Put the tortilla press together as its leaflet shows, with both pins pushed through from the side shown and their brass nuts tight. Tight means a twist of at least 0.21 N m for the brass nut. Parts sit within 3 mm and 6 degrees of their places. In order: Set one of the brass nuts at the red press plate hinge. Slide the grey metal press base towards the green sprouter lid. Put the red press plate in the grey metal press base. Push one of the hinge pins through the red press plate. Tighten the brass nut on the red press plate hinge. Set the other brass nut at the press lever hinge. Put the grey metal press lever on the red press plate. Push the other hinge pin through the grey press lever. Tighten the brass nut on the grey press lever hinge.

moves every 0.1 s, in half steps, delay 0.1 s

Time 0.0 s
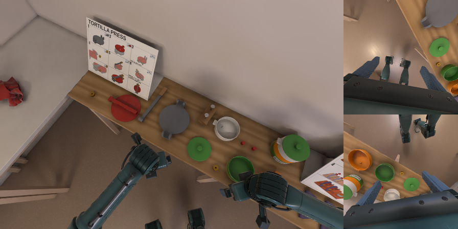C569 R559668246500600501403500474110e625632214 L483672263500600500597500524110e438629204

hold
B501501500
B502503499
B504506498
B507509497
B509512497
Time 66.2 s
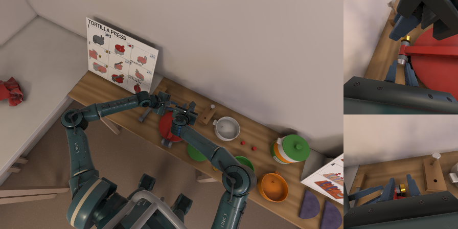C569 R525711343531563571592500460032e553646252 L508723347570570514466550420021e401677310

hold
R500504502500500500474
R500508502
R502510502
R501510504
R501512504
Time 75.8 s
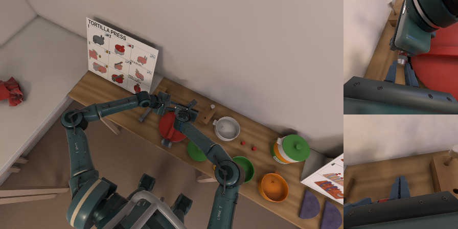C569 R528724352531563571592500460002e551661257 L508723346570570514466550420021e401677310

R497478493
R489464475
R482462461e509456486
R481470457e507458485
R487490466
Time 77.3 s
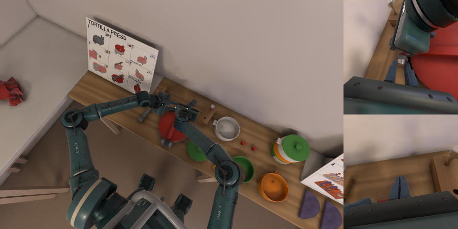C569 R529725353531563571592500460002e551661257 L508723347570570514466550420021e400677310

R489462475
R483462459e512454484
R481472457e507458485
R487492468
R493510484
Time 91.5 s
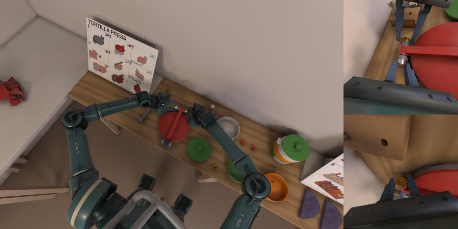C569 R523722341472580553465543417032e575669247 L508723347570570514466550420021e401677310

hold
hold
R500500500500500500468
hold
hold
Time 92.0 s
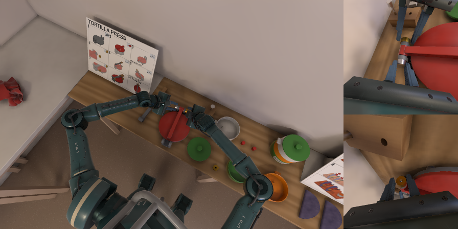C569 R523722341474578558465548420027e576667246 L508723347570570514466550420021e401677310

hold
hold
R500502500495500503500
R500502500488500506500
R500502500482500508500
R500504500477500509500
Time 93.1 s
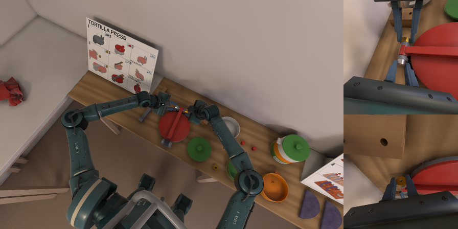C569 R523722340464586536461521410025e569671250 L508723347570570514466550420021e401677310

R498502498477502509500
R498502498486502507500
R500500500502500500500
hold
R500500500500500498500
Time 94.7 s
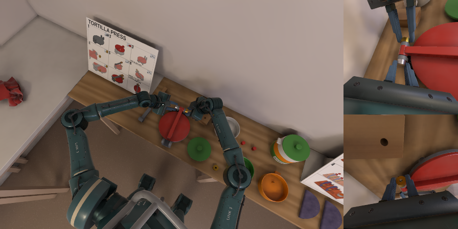C569 R523722340458588521461503408026e561673255 L508723347570570514466550420021e400677310

hold
hold
R500500500498502502510 L500500500500500500510
R500500500498502502507
hold
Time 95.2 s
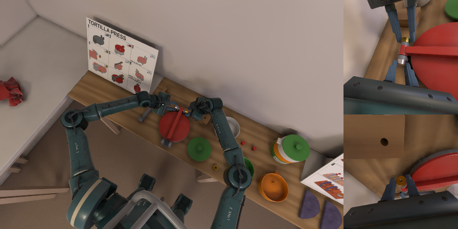C569 R523722340458588522461504408032e561673255 L508723347570570514466550420026e401677310

R500500500500500500500
hold
hold
R503494497498500500500 L494494499
R506488493496500501500 L488488497
R510476490 L479476495
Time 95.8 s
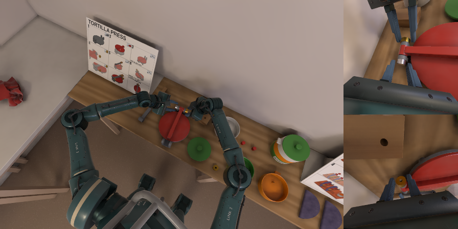C569 R523721340458588521461503408032e561673255 L508723346570570514466550420031e400677310

R517468488498500500512 L469468493500496502511
R522464474498496491500 L460462495499488506500
R526470459494490482500 L456460496497478512500
R528484439490482471500 L454462496496464519500
R530496421486476462500 L453466498492452525500
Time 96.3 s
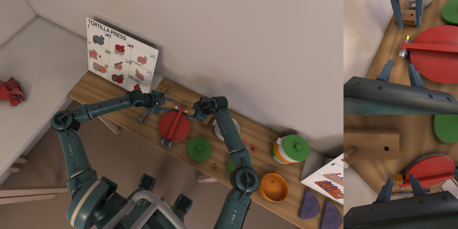C569 R528714334463591517464503407044e566667252 L499715345565573519471548417042e393673306

R533500409486474454500 L451474497488446526500
R534502405486472452500 L454482496486444526500e518462504
R534504403487470448500 L454486494482442525500e521460505
R534504403490472446500 L455490492479444522500
R535502401494470443500 L453496491475442519500
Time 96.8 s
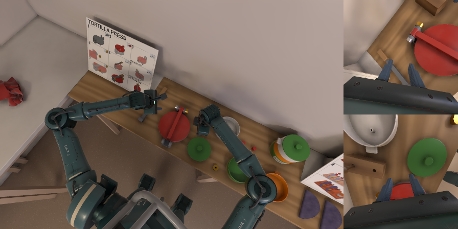C569 R538714308506600502490502400044e574653243 L486708344530589534509533406042e396662306

R537498402496470444500 L453500489474442517500
R536498404499470442500 L456504486472442514500
R534498403503470443500 L458508486471440510500
R532496403507468442500 L460514487470440505500
R532494407509470445500 L462518485470442504500e500500500
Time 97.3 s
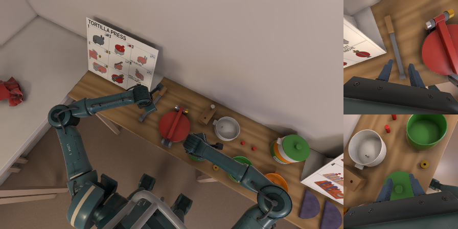C569 R546714285549587509516501401044e575642237 L475708341505598521551516415042e400660308

R530500421509474451500 L466526486473448502500
R526508438509480461500 L474530490480456499500
R521516462506488475500 L483536492486470499500
R517522481503494486500 L491534496492484498500
R512520494 L496526499496494499500
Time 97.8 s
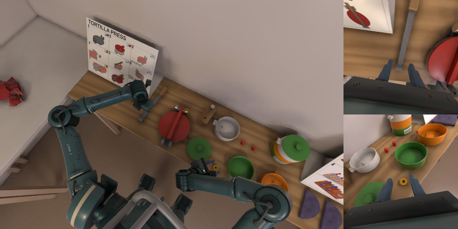C569 R554715267575560528536499407044e571637237 L467715338499600501582501443042e398662307

R506514499 L500518500
L500508500
R502504500
hold
R500500500
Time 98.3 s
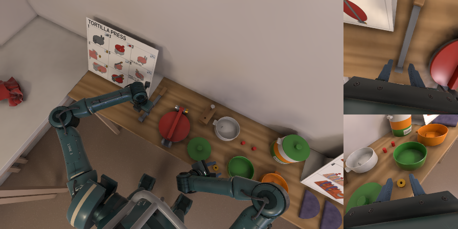C569 R556718266576558529537499407044e571639239 L466719338500600499584500445042e397664307

hold
hold
R500506502 L502506500
R499512504e492502508 L503514503
R501522504502498498500 L505524503502502500500
R503526507 L507530504502504500500
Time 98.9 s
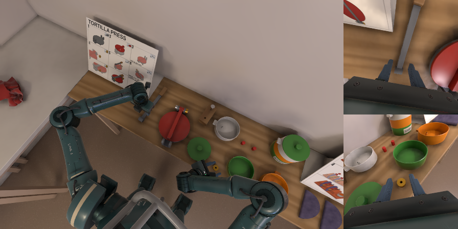C569 R556720267576558529537499407044e570639240 L467721338500600499584500445042e398664308

R505526505 L508532502502504500500
R507522506 L504528501
R507518504 L502522500
R505514503 L500518500
R504508501
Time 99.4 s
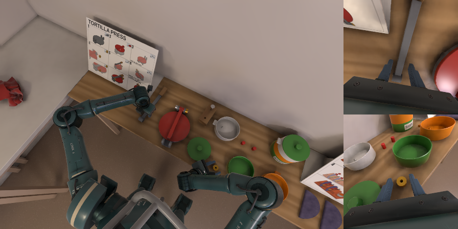C569 R557726268576557530537499407044e569643242 L468728339499600500582501443042e399667309

R502504500 L500504500
hold
hold
R500500500502500500460 L500500500500502500460
R500500500502500500460 L500500500500502500460
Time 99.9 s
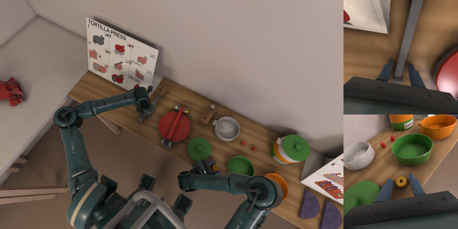C569 R557727268576557530537499407044e570644243 L468729339499600500582501443042e399667309

R500500500500500500460 L500500500500500500461
R500500500500500500465
hold
hold
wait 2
R500494500 L500494500
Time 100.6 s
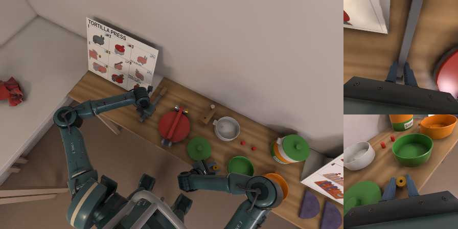C569 R557727268576557531537500407027e570644243 L468729339499600500582501443018e399667309

R500488500 L500486500
R500478500 L500474502
R500470500 L500464500
R498466500 L505456497e504480499
R500466500 L510454490502498500500e508476500
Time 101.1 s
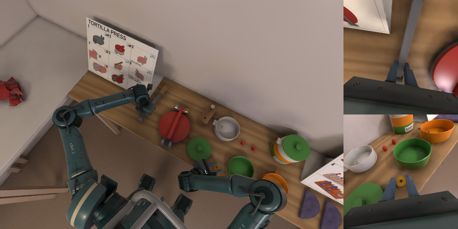C569 R557722268576558531537500407027e570641240 L468724339499600500582501443018e399666309

R500474498 L524456477502496498500e512476501
R500482500 L535460463500494498500
L548464450500492498500
L558466442500490498500
L562466436500488498500
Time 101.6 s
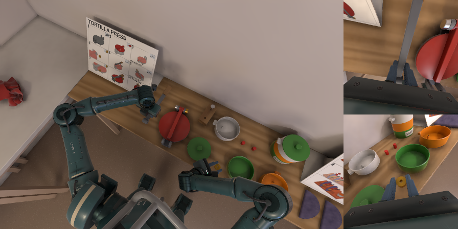C569 R557717268576557531537500407027e571637237 L477713330499600500585501448017e403660309

L562466436500488498500
L562466436500490498500e548472505
L561468438500490498500e553468502
L556474443500490498500
L548482450500492498500
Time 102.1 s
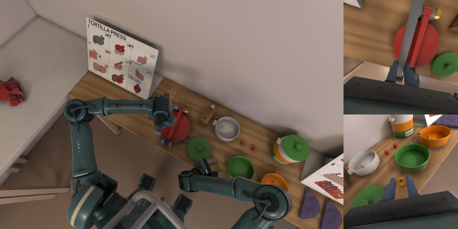C569 R557717268576557531537500407027e571637237 L493705313500600500590500457017e416654311

R500498500 L533496464500494498500
L519510480
L508516492502498500500
L502514498
L500508500
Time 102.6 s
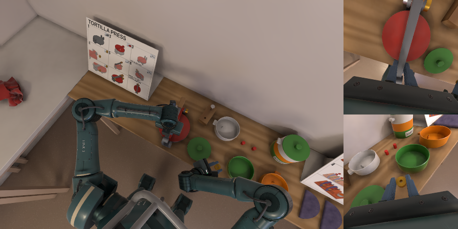C569 R557717268576557531537500407027e571637237 L499706306500600500592500461017e424652311

L500502500500500498500
hold
hold
L502504500502500498500
L504510499504500499500
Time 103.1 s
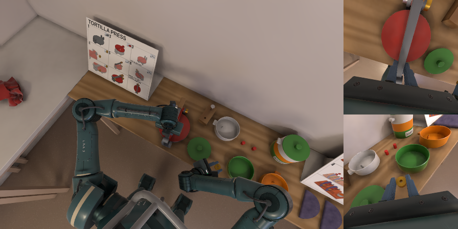C569 R557717268576557531537500407027e571637237 L499707306500600500592500461017e424653311

L504514499504500499500
L504516499
L504514501503500497500
L502508500
L500502500
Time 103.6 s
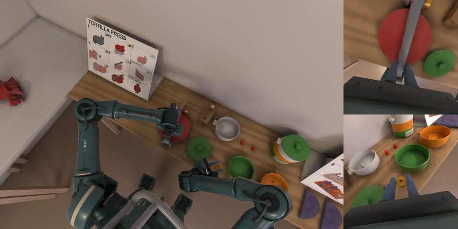C569 R557717268576557531537500407027e571637237 L500711306502600502592499461017e424654312

L500500500
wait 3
L500500500
L500500500502502500500
L500502500
L500504500
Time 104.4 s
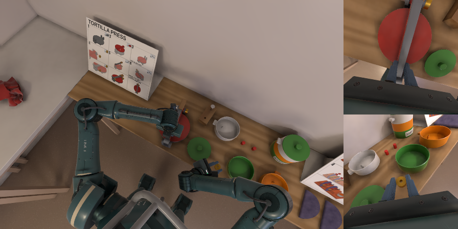C569 R557717268576557531537500407027e571637237 L500712306502600502592500460017e424655312

L498506500
L498508500
L500510500
L500510500
L500510500
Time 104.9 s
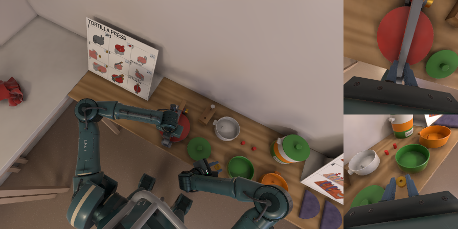C569 R557717268576557531537500407027e571637237 L500714306501600502592500460017e424656312

L500510500e500500500
L500510500e504496499
L500508500
L500508500
L500508500
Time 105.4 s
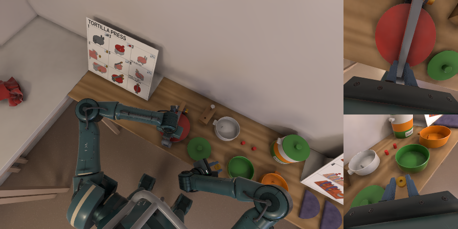C569 R557717268576557531537500407027e571637237 L500717305501600502592500460017e424656312

L500510500
L500510500
L500498500
hold
hold
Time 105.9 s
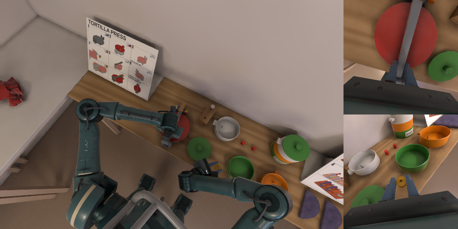C569 R557717268576557531537500407027e571637237 L500718305501600503592500460018e424657313

hold
hold
hold
L500500500500500500515
hold
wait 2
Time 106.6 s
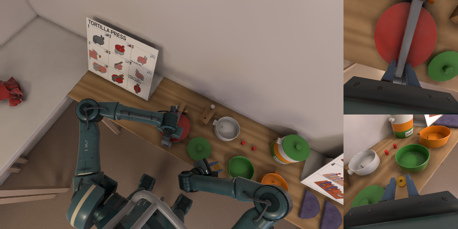C569 R557717268576557531537500407027e571637237 L500718305502600502592500460031e424657313

hold
hold
L500492500
L500482500
L500468500
L502456500500502502505
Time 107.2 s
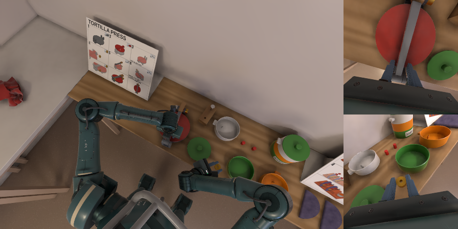C569 R557717268576557531537500407027e571637237 L500716305501600502592500460032e424656312

L505452503498510502500
L509460504493520503500
L517472508490534506500
L524484512488548509500
L530492513487556511500
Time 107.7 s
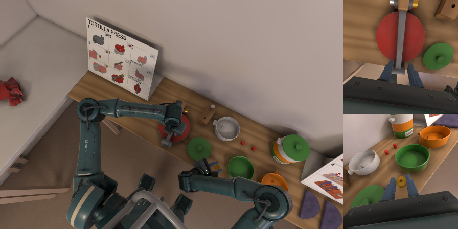C569 R557717268576557531537500407027e571637237 L503706307498600497582500443037e427653312

L529496515487560513500e563502496
L529496517488562516500
L529496519490562516500
L529498519492562517500e570494483
L529498519494562517500e569480475
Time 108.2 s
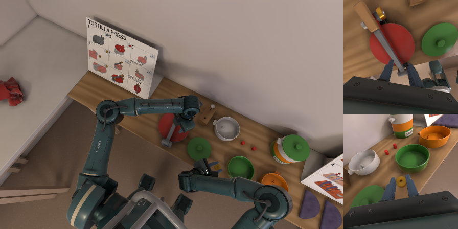C569 R557717268576557531537500407027e571637237 L511704311481598491540500408037e444655311

L528494521496562518500e571470467
L530494523498562518500e571470461
L530496523502562519500e567478460
L532496524504564517500e562488463
L531494526506564518500
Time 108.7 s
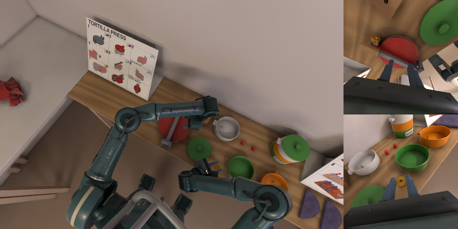C569 R557717268576557531537500407027e571637237 L518704317463593505485500401037e463649302

L531494528506562518500
L533496528509562516500
L535496528511562515500
L537494527513564513500
L539492527515564514500e512486484
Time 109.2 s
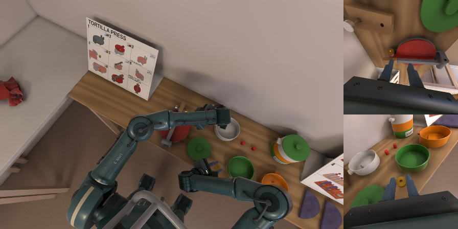C569 R557717268576557531537500407027e571637237 L527702324461585534433500425037e474649295

L541494528516562512500e503484488
L541494528516562510500
L541494528517562506500
L541494526519562504500
L544494522520562502500
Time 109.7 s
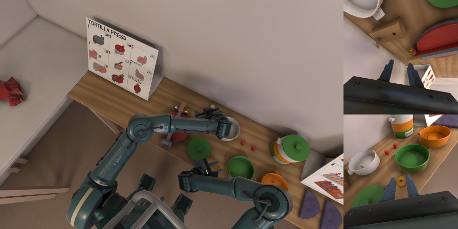C569 R557717268576557531537500407027e571637237 L538701332483575564403500474037e474646293

L546492523518560500500
L546492523519562498500
L545496520517560496500
L541502518515554495500
L535508516513544497500
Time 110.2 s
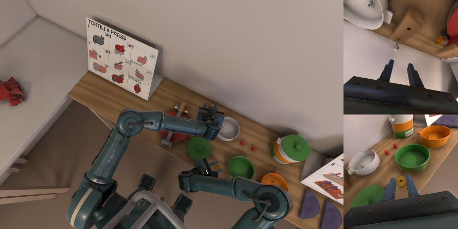C569 R557717268576557531537500407027e571637237 L550699337523562575404500529037e466644298

L527516516509528498500
L517520516505514497500
L509518512502506498500
L503514507
L502506502
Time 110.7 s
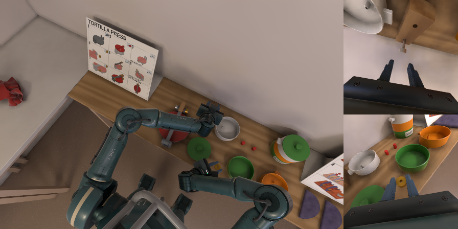C569 R557717268576557531537500407027e571637237 L555703341538558572412499547037e463647301

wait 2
L500502500
hold
L500500500
L500500500
L500506500
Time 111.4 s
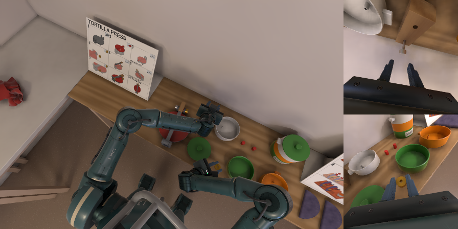C569 R557717268576557531537500407027e571637237 L555704341538558572412499547037e463648301

L502514500
L503524503
L503526505
L503524507e506510499
L503520507e506508499
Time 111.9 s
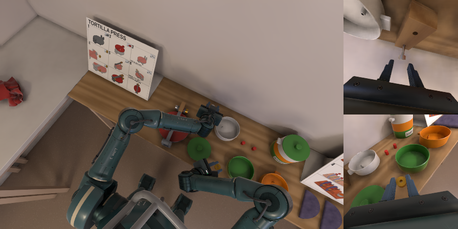C569 R557717268576557531537500407027e571637237 L556709342538558572412500547037e464650302

L503512505e504506499
hold
hold
hold
L500500500498500500462
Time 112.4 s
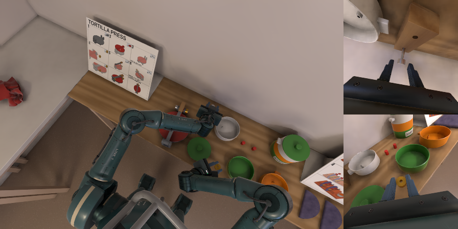C569 R557717268576557531537500407027e571637237 L556711343538558572412500547037e465652302

hold
L500500500500500500500
hold
hold
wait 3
R493498503499504506500 L500492500
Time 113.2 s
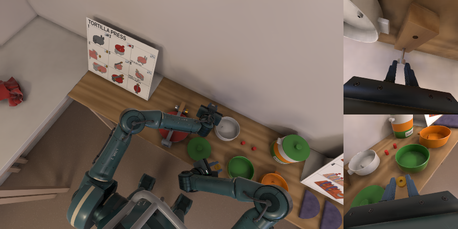C569 R557717268576557531537500407027e571637237 L556711343538558572412500547021e465652302

R487498505495508513500 L500484500
R473494510492514527500 L500468500
R462492514489518539500 L498456500
R453488518487524548500 L490448498496496501500
R446488521488526553500 L477450493491490504500
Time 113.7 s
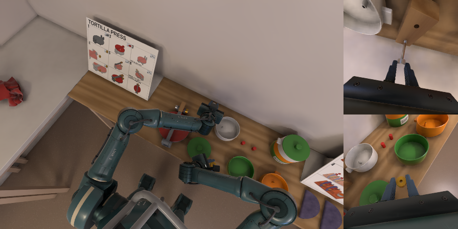C569 R551715271564575518526501404027e575638234 L556704342538558572412500547021e464649301

R442486522491528555500 L454462487480478508500
R442484522494528554500 L431474478471468510500
R441484524496528554500 L414486470463460510500e471470500
R441484525500526555500 L403496466459456511500e467476503
R440482527504528556500 L398500462455454508500e459484509
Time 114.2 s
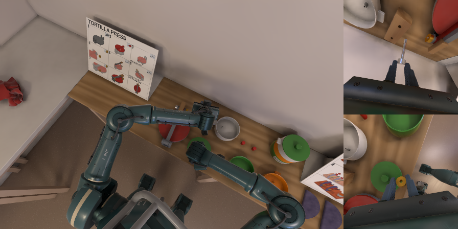C569 R535711276521598500501500400027e582643232 L540696337516576563403501522021e458641301

R440478527506528557500 L398504460454452506500
R442476530508526555500 L400506461455452500500
R443476532510526554500 L403508459454452496500
R441476532512528554500 L403510459452452493500e419508521
R444478530515526551500 L405512460455452490500
